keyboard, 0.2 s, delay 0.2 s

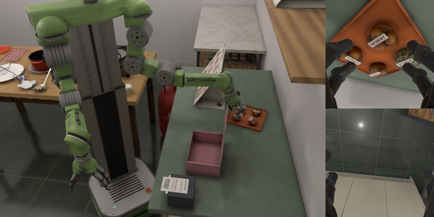R -340 969 768, 1 100 -5, 100 -1 0, 126, tips 19 -74 146, 18 74 147, -18 74 146, -18 -74 147. L 383 1028 1306, 39 91 13, -33 1 94, 72, tips 19 44 147, 18 -44 146, -18 -44 147, -18 44 147. Base. Camera 1098, -2 61 80, 100 4 0

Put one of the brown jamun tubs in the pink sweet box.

R> x1
